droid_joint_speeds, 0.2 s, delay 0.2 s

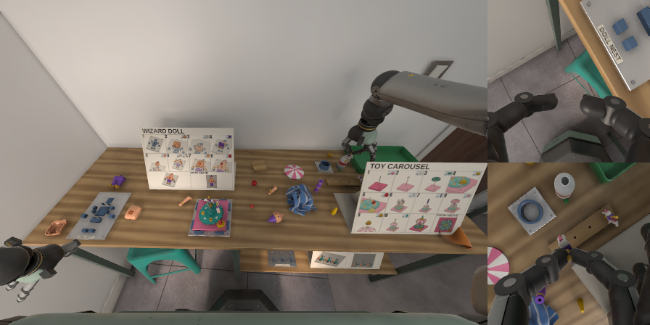R joints 109 43 -123 63 -74 7 -129, 666 -477 197, 16 -19 -97, -52 -85 8, 0, tips 0 -9 145, 23 78 145, 0 8 146, -23 78 145. L joints 103 123 -119 127 -61 -39 -129, 275 598 72, 26 36 -89, 82 -58 0, 20, tips 0 20 129, 23 -103 129, 0 -18 130, -23 -103 129. Torso joints 749. Base. Head 0 46. Camera 135 1 676, 69 0 -72, 0 -100 0

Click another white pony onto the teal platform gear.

[0.09, 0.00, 0.15, 0.64, -0.01, -0.11, -0.03, 1.00, 0.000, 0.000, 0.000, 0.000, 0.000, 0.000, 0.000, 0.000, 0.000, 0.000, 0.000, 0.000, 0.00, 0.00, 0.00, 0.00, 0.00, 0.00, 0.00, 0.84, 0.000, 0.000, 0.000, 0.000, 0.000, 0.000, 0.000, 0.000, 0.000, 0.000, 0.000, 0.000, 0.000, 0.000, 0.000, 0.00, 0.00, 0.00]
